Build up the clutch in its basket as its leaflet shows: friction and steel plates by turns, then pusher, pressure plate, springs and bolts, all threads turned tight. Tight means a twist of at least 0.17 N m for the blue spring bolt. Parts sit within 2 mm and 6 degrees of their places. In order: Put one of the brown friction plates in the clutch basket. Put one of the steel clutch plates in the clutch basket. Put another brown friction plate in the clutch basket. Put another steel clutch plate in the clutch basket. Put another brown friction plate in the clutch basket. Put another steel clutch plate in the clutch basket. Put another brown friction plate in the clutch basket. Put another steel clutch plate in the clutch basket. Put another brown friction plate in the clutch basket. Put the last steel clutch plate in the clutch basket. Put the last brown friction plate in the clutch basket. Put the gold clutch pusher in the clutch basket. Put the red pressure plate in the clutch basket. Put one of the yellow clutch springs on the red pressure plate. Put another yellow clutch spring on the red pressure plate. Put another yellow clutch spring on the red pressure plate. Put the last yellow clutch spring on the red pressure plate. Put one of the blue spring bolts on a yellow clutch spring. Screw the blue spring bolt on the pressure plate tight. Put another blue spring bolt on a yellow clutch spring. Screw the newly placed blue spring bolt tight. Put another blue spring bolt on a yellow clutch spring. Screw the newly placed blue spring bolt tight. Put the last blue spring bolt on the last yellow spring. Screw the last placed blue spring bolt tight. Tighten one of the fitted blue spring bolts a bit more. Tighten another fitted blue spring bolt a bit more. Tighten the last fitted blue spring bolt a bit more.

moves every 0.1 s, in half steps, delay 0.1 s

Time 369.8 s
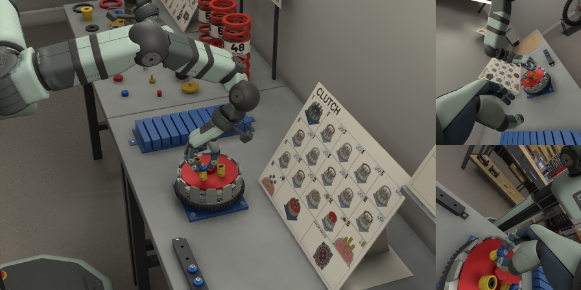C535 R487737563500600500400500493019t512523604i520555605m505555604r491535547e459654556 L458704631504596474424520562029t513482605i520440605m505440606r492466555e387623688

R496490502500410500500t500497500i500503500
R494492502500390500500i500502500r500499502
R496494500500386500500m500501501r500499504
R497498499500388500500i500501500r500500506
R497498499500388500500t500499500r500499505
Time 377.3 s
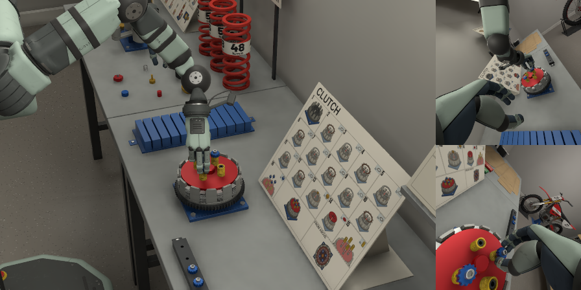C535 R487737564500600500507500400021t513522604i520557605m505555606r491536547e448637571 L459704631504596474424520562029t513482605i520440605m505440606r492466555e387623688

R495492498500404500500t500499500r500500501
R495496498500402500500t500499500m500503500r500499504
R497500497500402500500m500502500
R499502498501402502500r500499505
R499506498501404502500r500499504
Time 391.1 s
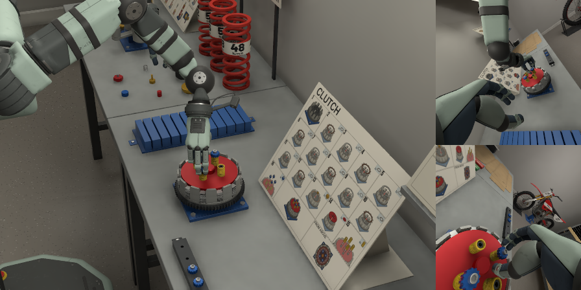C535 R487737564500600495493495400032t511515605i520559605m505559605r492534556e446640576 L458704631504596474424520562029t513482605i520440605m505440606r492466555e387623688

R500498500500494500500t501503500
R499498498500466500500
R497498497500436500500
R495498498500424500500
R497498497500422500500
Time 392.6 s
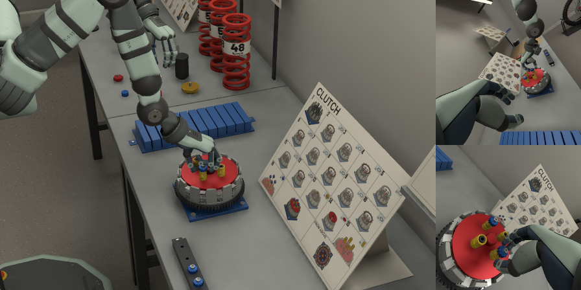C535 R486737563505600500598495517028t512519604i520559605m505559605r492534556e444622556 L459704631504596474424520562029t513482605i520440605m505440606r492466555e388623688

R500498500502450499500
R499498498502478499500m500499500
Rt500504500i500497500m500496500
Rt500505500i500496500m500495500
Rt500505500i500496500m500495500
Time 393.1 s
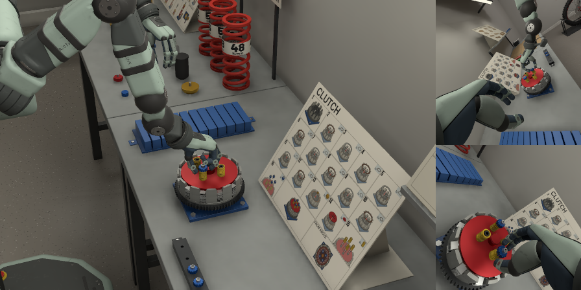C535 R486737563505600502589494545024t512521605i520558605m505557605r492534556e446623542 L459704631504596474424520562029t513482605i520440605m505440606r492466555e388623688

Rt500505500i500496500m500495500
Rt500504500i500496500m500495500
Rt500501500i500499500m500499500
Rt502514496i499494498m500494497r500500499
Rt503526489i498488495m499488493r500500497
Rt504531485i497484494m499484492
hold
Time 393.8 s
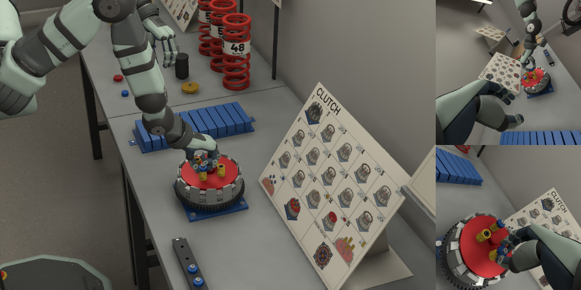C535 R486737563505600502589495545014t512527604i520554605m505552605r492534554e446624542 L459704631504596474424520562029t513482605i520440605m505440606r492466555e388623688

R500498500t505530485i497483494r500500498
Rm501485493r500500498
R500498500500504500500r500500498
R498498501500510500500
R497498503500514500500t503529485i498481493r500500498
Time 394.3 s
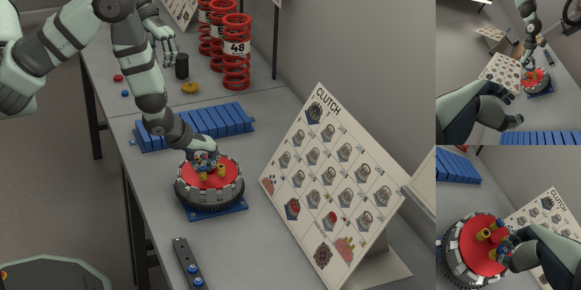C535 R487737563505600502590495543012t513528604i519555605m505551605r492534551e446624542 L459704630504596474424520562029t513482605i520440605m505440606r492466555e388623688

R497498503500514500500
R497498503500514500500
R497498503500514500500i497482493m499487493r500501498
R497498503501512497500
R497498503501512497500
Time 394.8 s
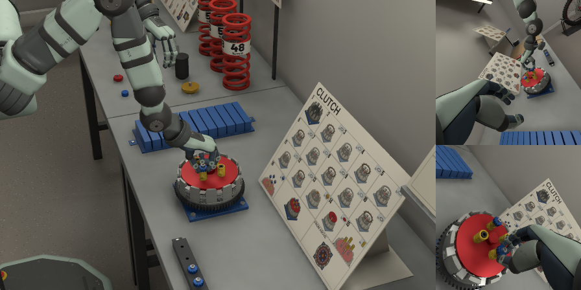C535 R487737563505600501595495531012t511528604i520554605m506551605r492534548e445623547 L459704631504596474424520562029t513482605i520440605m505440606r492466555e388623688

R497496503500514500500
R497496503500514500500r500501499
R497496503500514500500
R497496503500514500500
R497496503502514499500t508529485r500501500
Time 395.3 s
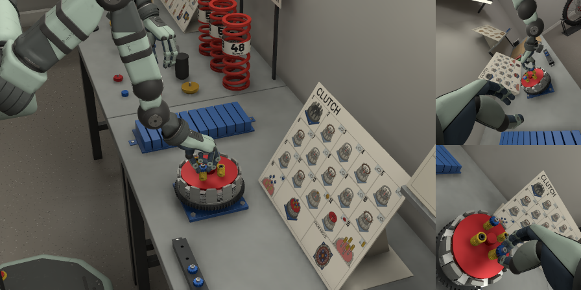C535 R487737563505600500598495517011t509528603i519554605m507551604r492536547e444622555 L459704631504596474424520562029t513482605i520440605m505440606r492466555e388623688

R497496503502512499500
R498496505500508500500
R498496505500504500500t510528486m497486493
hold
hold
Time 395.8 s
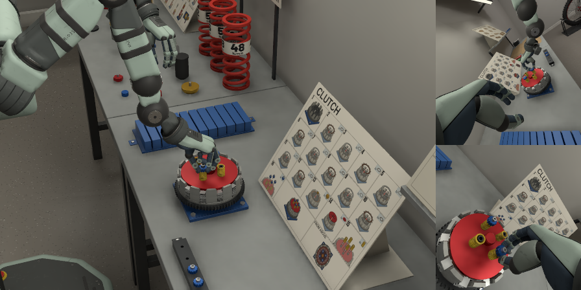C535 R487738563505600500599495510010t509529603i519554605m505548604r492536547e443623557 L459704631504596474424520562029t513482605i520440605m505440606r492466555e388623688

Rt509526489i499484494m500492496
Rt504512496i500492498m500498499
Rt499500500i499500500m500504502
Rt499499500i499500500
Ri499500500m501504501
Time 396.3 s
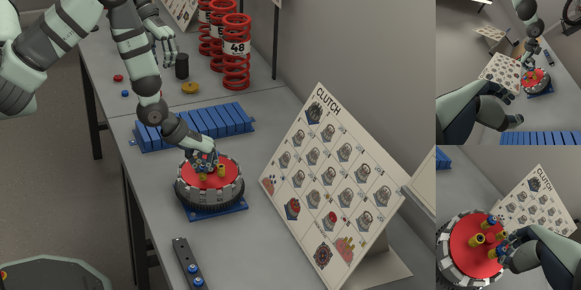C535 R486737563505600500599495510011t509528604i520556606m504546603r492536547e443623557 L459704630504596474424520562029t513482605i520440605m505440606r492466555e388623688

Rt500500499i499500499
Rt501499500i499502500m500503500
Rt502494500i500506500m500508500r500499501
Rt503492500i501507500m500511500r500499504
Rt504492500i501504500m501511501r500498505
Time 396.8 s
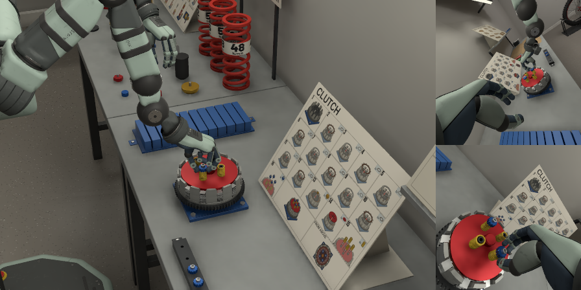C535 R487737563505600500599495510021t509523604i519559605m504554604r492536547e443622558 L459704631504596474424520562029t513482605i520440605m505440606r492466555e388623688

Rt503497501i501500500m501505501r500498506
R497500497500486500500m501500501r500499504
R497500497500464500500i500498500r500500503
R498500496500452500500t500501500r500500502
R499500498500452500500i500499500
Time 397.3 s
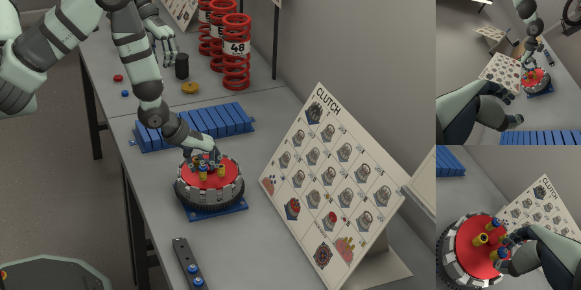C535 R486737564505600501596495527029t513518605i520560605m506560605r492534554e444622552 L458704631504596474424520562029t513482605i520440605m505440606r492466555e388623688

R499498498500466500500
hold
R498498501500496500500t500504500i500496500m500496500
Rt500507500i500493500m500493500
Rt500510500i500490500m500490500
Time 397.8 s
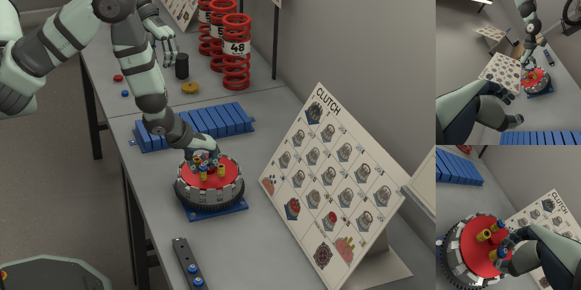C535 R487737563505600502588495547025t513520604i520558605m506557605r492534555e446624541 L459704631504596474424520562029t513482605i520440605m505440606r492466555e388623688

Rt500504500i500495500m500495500
Rt500501500i500498500m500499500
Rt501512496i499494498m499495497r500500499
Rt502522492i498488496m499490495r500500497
Rt503527488i497485494m499487493
Rt503525489
Rt503526489i497484494m499486494r500500498
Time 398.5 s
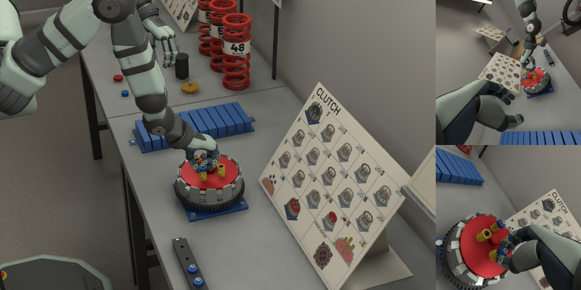C535 R487737563505600502588495547013t512527604i520554606m505552605r492534553e446624541 L459704631504596474424520562029t513482605i520440605m505440606r492466555e388623688

R498498501500504500500r500500498
R498498501500510500500r500500498
R497498499500514500500
R497498499499514498500m501488494r500500498
R498498501499514498500
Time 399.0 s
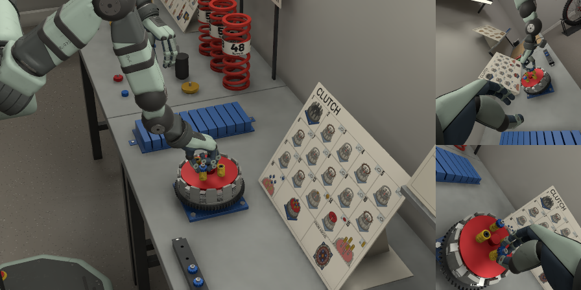C535 R486737563505600502591495541012t511527604i520553606m503550605r492534550e446623544 L459704631504596474424520562029t513482605i520440605m505440606r492466555e388623688

R498498501500514500500t505525489m501489495r500501498
R497498499500514500500t505518493i498488496m501493497
R497498499502514499500r500501499
R498498501500512500500r500501499
R498498501500512500500
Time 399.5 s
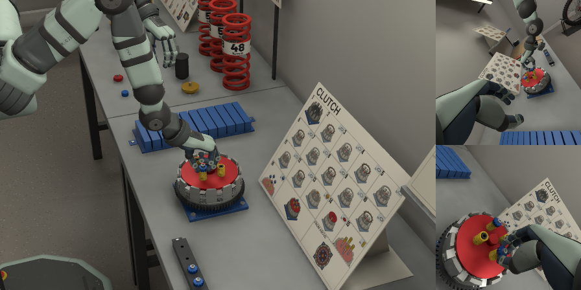C535 R487737563505600501596494528013t511527604i521553606m504551605r492535548e445623549 L459704631504596474424520562029t513482605i520440605m505440606r492466555e388623688

R498498501500514500500t506521492i497486495m500491496r500501499
R498498501500514500500t507523490i496485494m500490495
R498498501500514500500t507526489i496484494m500488495
R498498501499514498500t508526489
R498498501499510498500
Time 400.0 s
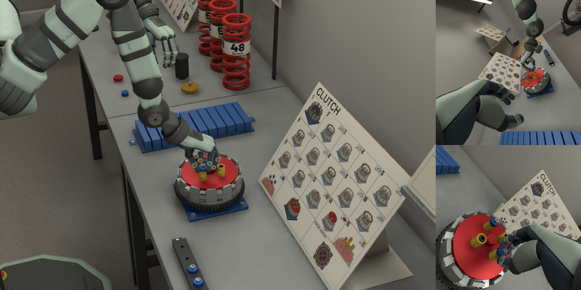C535 R487737563505600501599495516013t509527604i520553605m505551605r492536547e444622555 L459704631504596474424520562029t513482605i520440605m505440606r492466555e388623688

Rt510526488
hold
hold
R497498499500504500500
R498498501500508500500
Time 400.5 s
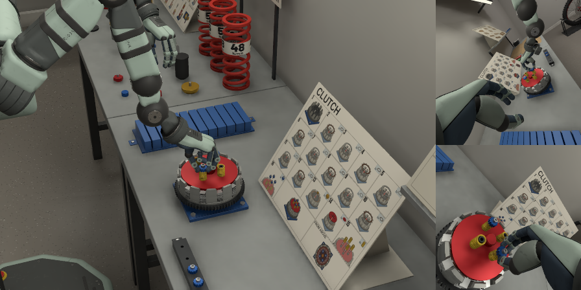C535 R487737563506600500599494511012t509527604i520553605m505551605r492536547e443623557 L459704631504596474424520562029t513482605i520440605m505440606r492466555e388623688

R498498501500508500500t511526489m499488494
R498498501500508500500
R498498501500508500500
R498498501500508500500
Rt512527488i497483493
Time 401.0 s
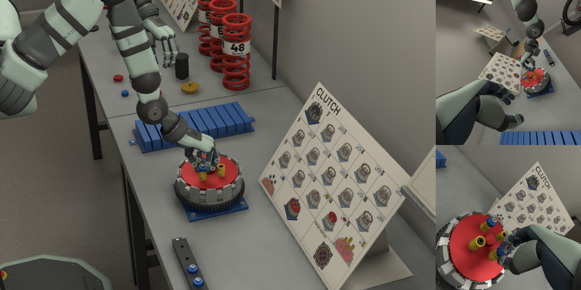C535 R486737563506600500600494504012t509527604i520553605m504550605r492536547e443623560 L459704631504596474424520562029t513482605i520440605m505440606r492466555e388623688

hold
hold
R498498501502504499500
R498498501502508499500t513527488
R498498501500508500500
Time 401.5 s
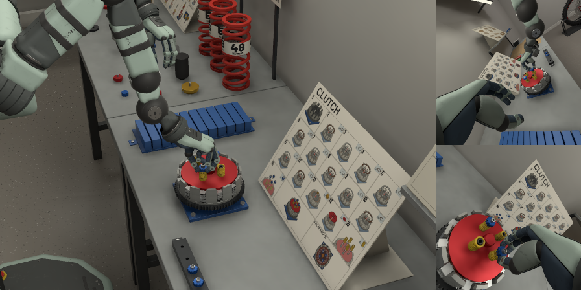C535 R486737563506600500600494501012t509527604i521553605m504550605r492536547e442623562 L459704631504596474424520562029t513482605i520440605m505440606r492466555e388623688

R499498503500508500500
R498498505500508500500t513527488i496481492m500493496
R498496505500508500500
hold
Rt512526488i497481492m501495498
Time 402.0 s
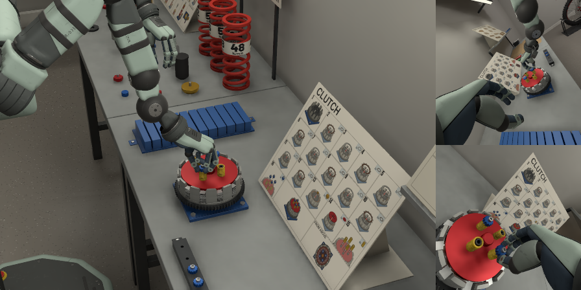C535 R486737563505600499600495494010t511527604i519554606m504546603r492536547e441623564 L459704630504596474424520562029t513482605i520440605m505440606r492466555e388623688

hold
hold
Rt509520492i500485495m500498499
Rt502507498i501495499m500501500
Rt499499500i501500500m500502501
Rt499499500i499500500m500502501
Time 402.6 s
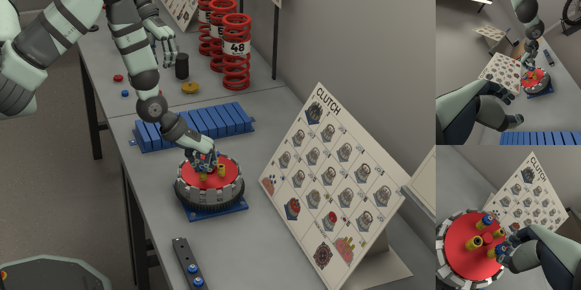C535 R486737562505600499600495494010t512528604i519554606m505545603r492536547e441623564 L459704630504596474424520562029t513482605i520440605m505440606r492466555e388623688

R500498509t500499500i499500500m500502501
Ri500501499m500503500
Rt501497499i500503499m500505500
Rt501493500i501507499m500513501r500499502
Rt502492500i501506500m500514501r500498505
